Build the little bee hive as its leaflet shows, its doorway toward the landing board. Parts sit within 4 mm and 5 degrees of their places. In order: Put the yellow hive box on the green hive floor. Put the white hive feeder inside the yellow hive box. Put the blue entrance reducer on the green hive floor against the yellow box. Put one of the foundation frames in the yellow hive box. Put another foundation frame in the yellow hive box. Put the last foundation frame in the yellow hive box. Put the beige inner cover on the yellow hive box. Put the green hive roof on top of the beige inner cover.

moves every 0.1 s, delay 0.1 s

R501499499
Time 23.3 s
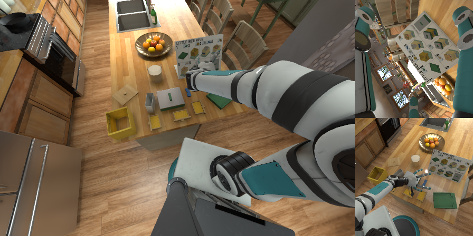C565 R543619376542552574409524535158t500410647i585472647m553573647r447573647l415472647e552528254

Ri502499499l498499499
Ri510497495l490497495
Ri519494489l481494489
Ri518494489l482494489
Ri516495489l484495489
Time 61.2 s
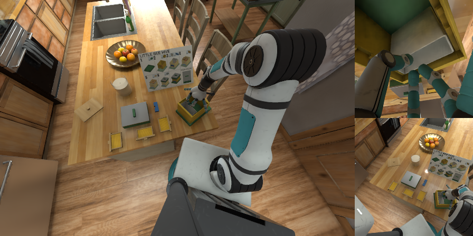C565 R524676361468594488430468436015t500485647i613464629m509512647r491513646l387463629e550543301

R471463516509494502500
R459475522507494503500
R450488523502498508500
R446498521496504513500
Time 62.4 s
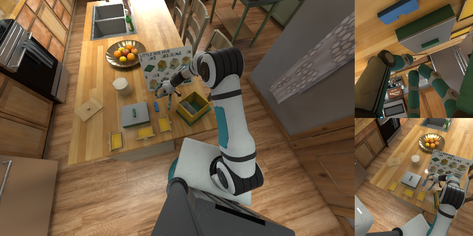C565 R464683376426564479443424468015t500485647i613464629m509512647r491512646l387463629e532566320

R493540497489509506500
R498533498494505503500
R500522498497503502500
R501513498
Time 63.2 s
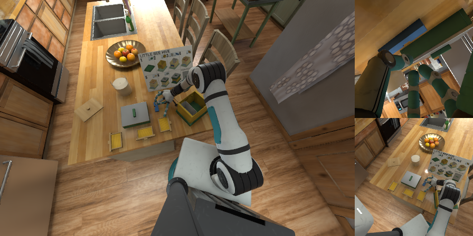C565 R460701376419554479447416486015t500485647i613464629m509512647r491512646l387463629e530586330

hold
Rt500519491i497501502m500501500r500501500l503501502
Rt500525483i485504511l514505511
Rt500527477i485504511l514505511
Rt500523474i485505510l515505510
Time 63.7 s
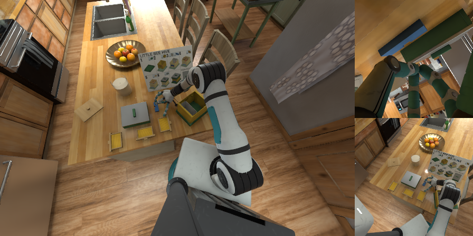C565 R460701376419554479447416486008t500504636i606466635m509513647r491513646l394465634e530586330

Rt500518478i484505509l516505509
Rt500514481i484505508l515505508
Ri486505506l514505506
Ri489504504l511504504
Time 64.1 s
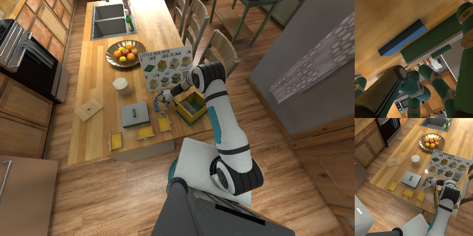C565 R460701376419554479447416486023t500526609i587471645m509513647r491513646l411471645e530586330

Rt500501495i492503502
Rt500500494i493502501l507502501
Ri494502501l506502501
Ri494502500l506502501
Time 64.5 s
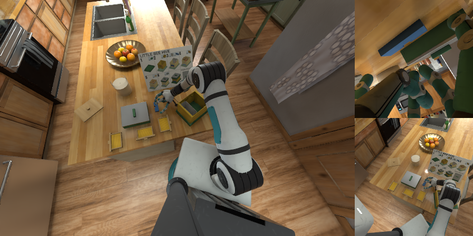C565 R460701376419554479447416486024t500528601i577475648m509513647r491513646l422475648e530586330

R500500499i494502500l506502500
R499504498i495502500l505501500
R497509497i495502500l505501500
R494513497i495502499l505502499
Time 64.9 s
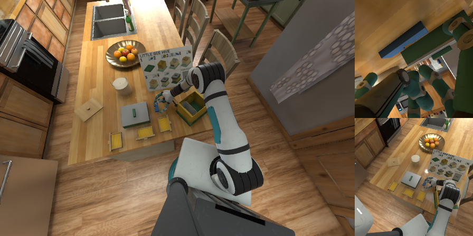C565 R460703375419554479447416486024t500528600i570477648m509513647r491513646l429477648e529587330

R493515497500500500500i495501499l505502499
R495513497i495501499l505502499
R497508498i494501499l506502499
Rl506502499
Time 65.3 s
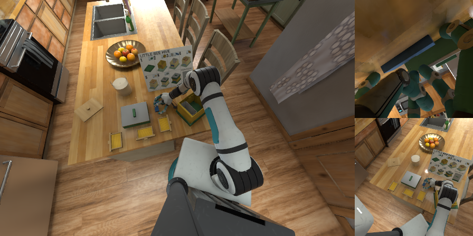C565 R457709375419554478447416486024t500528599i564480647m509513647r491513646l435480647e527592331

R500501498i493500499l507499499
Ri493499499l508498499
Ri492498499l508497499
Ri486501499l515501499
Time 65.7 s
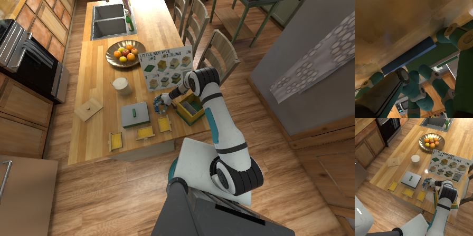C565 R457710375419554479447416486024t500528599i558482646m509513647r491513646l442482646e527593331

Ri485502499l516502499
Ri486503499l514503499
Rl512503499
hold
Rl511501499
hold
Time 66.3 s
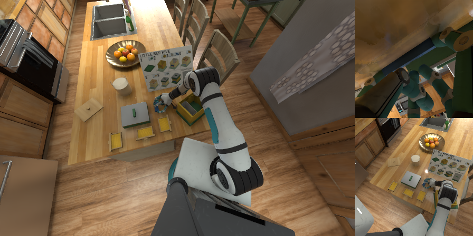C565 R457710374419555479447416486024t500528599i551483646m509513647r491513646l450483646e527593331

hold
hold
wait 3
R501498499
R501494499
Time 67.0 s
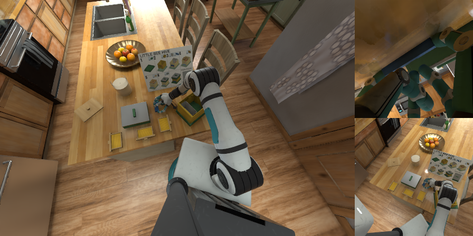C565 R457710375419555479447416486024t500528599i551483646m509513647r491513646l449483646e527593331

R501490498
R501483498496503498500
R501477499490508495500
R502476499484512493500
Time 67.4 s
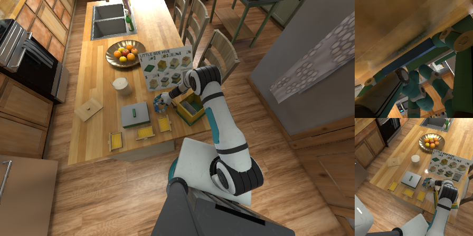C565 R457706374419555479446417489024t500528600i551483646m509513647r491513646l450483646e527589330

R503480499481514492500
R503483499479516491500
R502485499479517491500
R503486498479517491500
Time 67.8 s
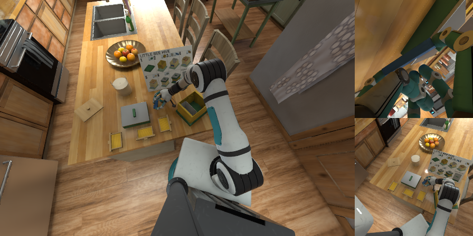C565 R458697375422559480437426525024t500528599i551483646m509513647r491513646l449483646e528580327

R504486498479518491500
R504486499480519491500
R504486499480519491500
R505486498480519492500
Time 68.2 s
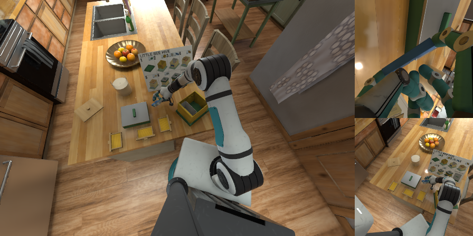C565 R459692375425564482441449563024t500528600i551483646m509513647r491513646l449483646e528574324

R505487499481519492500
R506487499481520492500
R506487499481520492500
R507488499482521492500
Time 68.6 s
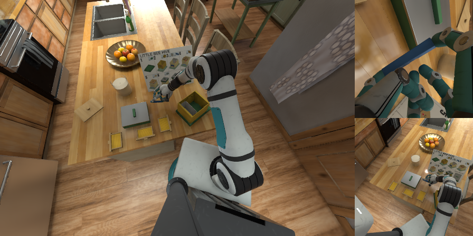C565 R462686375429568484460479589024t500528599i551483646m509513647r491513646l449483646e529568320

R507488498482521492500
R508488498482521493500
R508489499483522493500
R509489499483522494500
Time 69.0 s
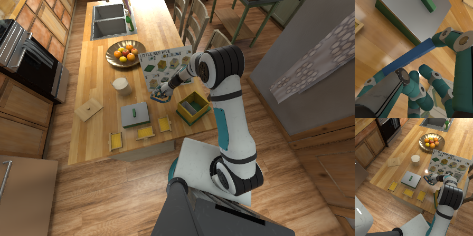C565 R465682375432573487490509599024t500528599i551483646m509513647r491513646l449483646e531562317

R509489499483523494500
R510491499484523494500
R510491499484523494500
R510491498484523495500
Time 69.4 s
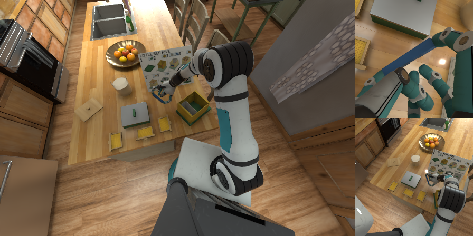C565 R469678375436576491527533591024t500528599i551483646m509513647r491513646l449483646e532557313

R510491499484524495500
R511492499484524495500
R511492499485524495500
R512493499486524496500
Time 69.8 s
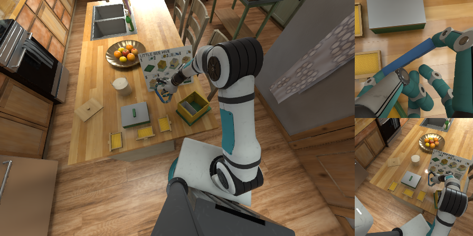C565 R473675375439579494559549564024t500528599i551483646m509513647r491513646l449483646e534553309

R512493499486524496500
R514494498486525497500
R518492499487525497500
R527492499489521498500
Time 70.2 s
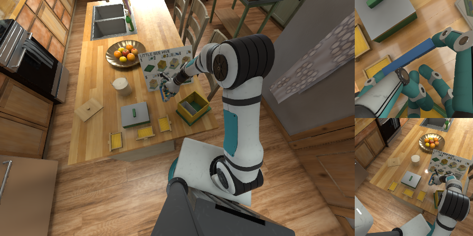C565 R478672376443582499579555525024t500528600i551483646m509513647r491513646l449483646e536549306

R535491499493517498500
R535494499496513499500
R531496499498508500500
R522498500499504500500
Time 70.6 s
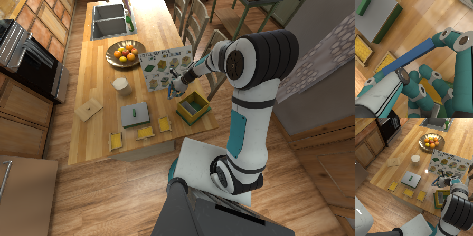C565 R492669376445584504584555496024t500528599i551483646m509513647r491513646l449483646e542545302

R513498499499502499500
R506499499500501499500
hold
hold
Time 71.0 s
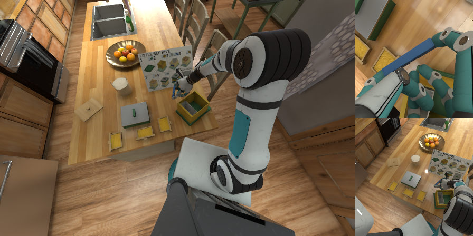C565 R498669376446584506584554491024t500528600i551483646m509513647r491513646l449483646e545544301

hold
R504494500
R510490502
R523491506500497500500
R537495511500493501500
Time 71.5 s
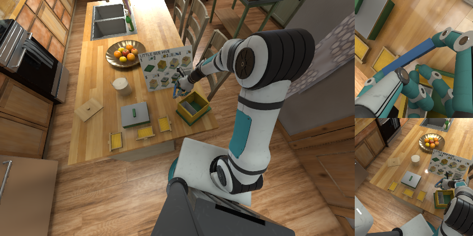C565 R501667377446584506584554491024t500528599i551483646m509513647r491513646l449483646e546543300

R548499515499488501500
R555502517499483500500
R557505517500481500500
R557508516500480500500
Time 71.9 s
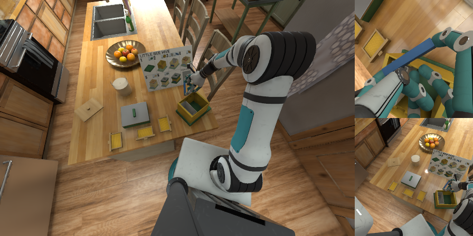C565 R520666384445584496584555506024t500528599i551483646m509513647r491513646l449483646e554549308

R556511514500480500500
R554516513500480500500
R547523508500482500500
R538530503500483500500
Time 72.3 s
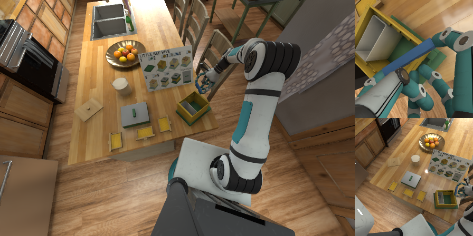C565 R545672390449583479577555531024t500528600i551483646m509513647r491513646l449483646e564562320

R524536497500484500500
R511541491500486499500
R499540486500489499500
R491535485500492500500
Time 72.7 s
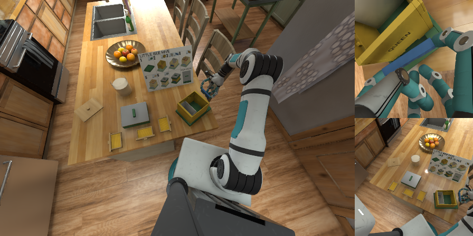C565 R557688389455583467567556548024t500528599i551483646m509513647r491513646l449483646e569577328

R489527487501495500500
R491519490
R494512492
R496506495
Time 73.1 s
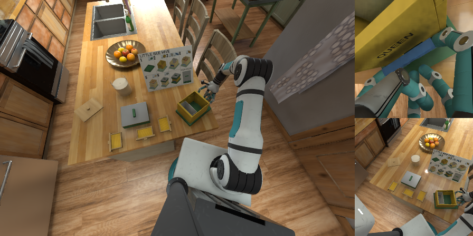C565 R553701384458583463563556554024t500528600i551483646m509513647r491513646l449483646e567582331

hold
hold
R501499499
hold
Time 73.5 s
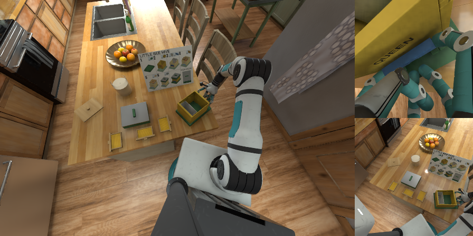C565 R552703383458583464563555554024t500528599i551483646m509513647r491513646l449483646e566582331

hold
hold
R500500498492500500500
R500502498486500500500
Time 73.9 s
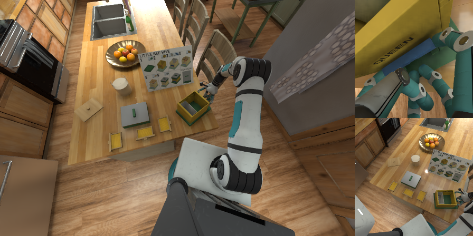C565 R552703383458583462563556553024t500528599i551483646m509513647r491513646l449483646e566582331

R500504498490500500500
R501503498496500500500
R501502498
R500503498
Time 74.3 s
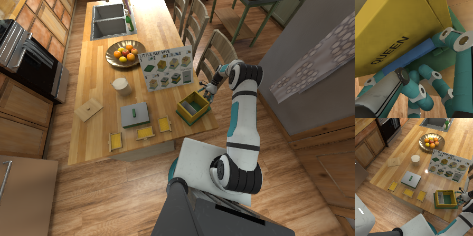C565 R552705382459577452564562546024t500528600i551483646m509513647r491513646l449483646e566591334

R498502500
R497500502
R498500502
hold
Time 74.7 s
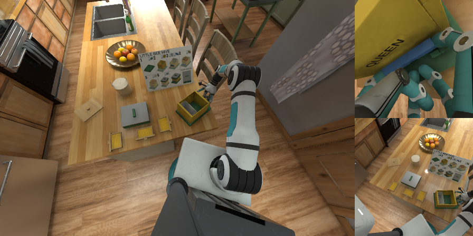C565 R551706383458577452563562546024t500528599i550483646m509513647r491513646l449483646e566593334

R500501500502500501500
R500503499503500502500
R501503499504500502500
R502503498505501502500
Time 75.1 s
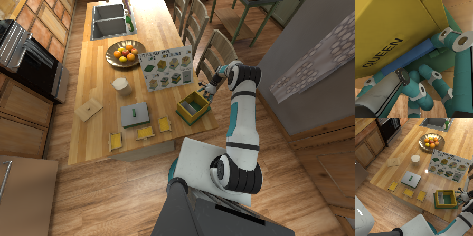C565 R550707384457578454562562548024t500528600i549483646m509513647r491513646l448483646e566593335

R502503497506501502500
R503502497506500501500
R502500497
Rt500500501m501501501r500500501
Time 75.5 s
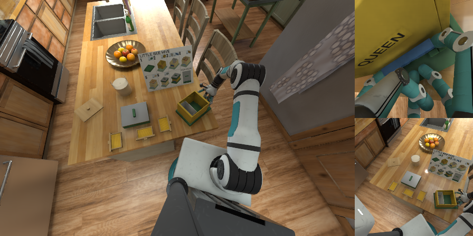C565 R551708383455580461561560552023t500528599i550483646m509513646r491513646l448483646e567589333

hold
Rm502502501r499501501
Rm502502502r498502502
Rm502503502
Ri507498500m502504502r497503502l495498500
Ri513496500l491497500
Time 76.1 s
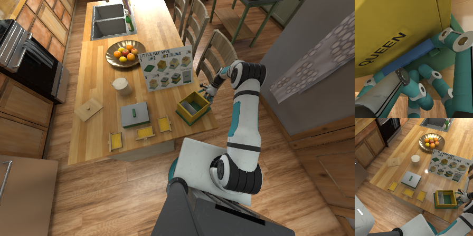C565 R551708383455580461561559552023t500528600i550484646m509513647r491513647l448483646e567589333

Ri515495499r497504500l488496499
Ri509497499m502504501l493498500
Ri499500500r498504500l501500500
Ri490502500m503505501r499504500l507502501
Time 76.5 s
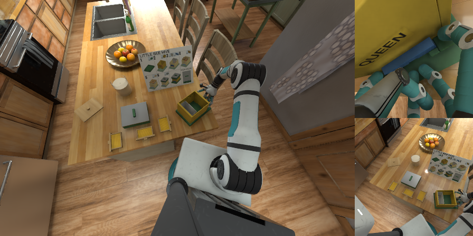C565 R551708383455580461561559552025t500528600i563480646m509513647r489513646l439480646e567589333

hold
Ri496501500m500500501r502498501l504501500
Rr505495500l501500500
Rm498498501
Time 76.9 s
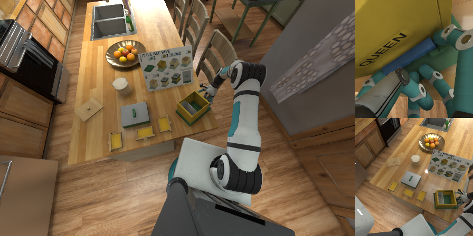C565 R551708383455580461561560552026t500528600i554481646m510514646r489514646l445482647e567589333

Rm498498501r504496500
Rm499500501r499500500l499500500
Rm500502501r498502501
R501499499m501504500r497503500
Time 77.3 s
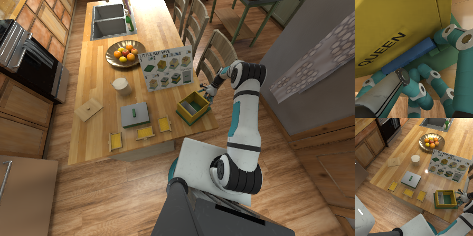C565 R551708383455580461561560552020t500528601i555481646m508511647r493510646l445482647e567589333

R503496500m502506500
R505492502m503507500
R507487504m502503500
R508485505i501500501m500499500
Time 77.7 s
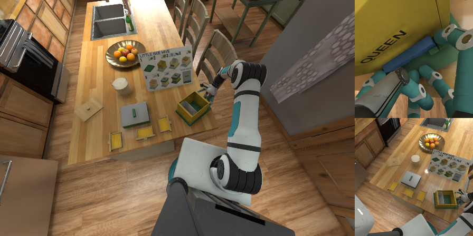C565 R552707384455580461561560552025t500528600i555481646m510515647r491513646l445482647e567588333

R506488504m499497500l499500500
R504492502m499497500
hold
hold
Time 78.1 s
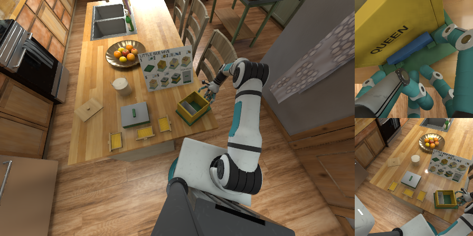C565 R554702386455580461561560552025t500528600i557481647m510515647r491513646l444482647e568587332

R501499499
hold
hold
R501495499e500498501
R501488499e500491501
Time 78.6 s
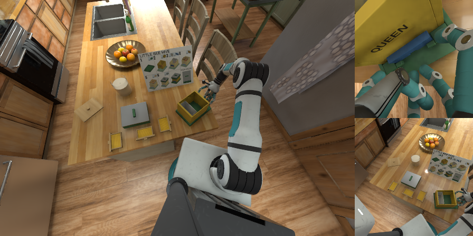C565 R555702386455580461561560552024t500528600i557481647m510514647r491513646l444482647e568587332

R500481498e500483500
R500475498e500479500
R501473499e500478499
R501477498e500481500
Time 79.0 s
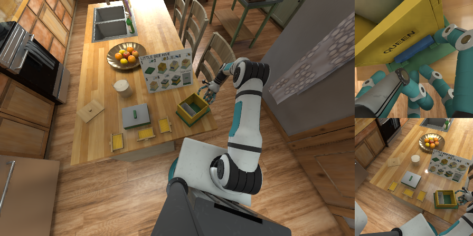C565 R555701386455580461561560552024t500528600i557481647m510514647r491513646l444482647e568587332

R501480498e500483501
R500479499e500482501
R500479499e500482501
R501480498e500483501
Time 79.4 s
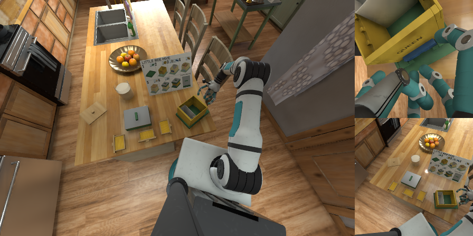C565 R555700386455580461561560552024t500528601i557481647m510514647r491513646l444482647e568586332

R501481498e500483501
R501482498e500484501
R500486499e500487502
R501492499
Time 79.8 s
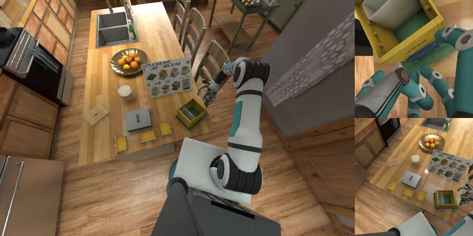C565 R555701386455580461561560552024t500528600i557481647m510514647r491513646l444482647e568586332

R501497499
hold
hold
hold
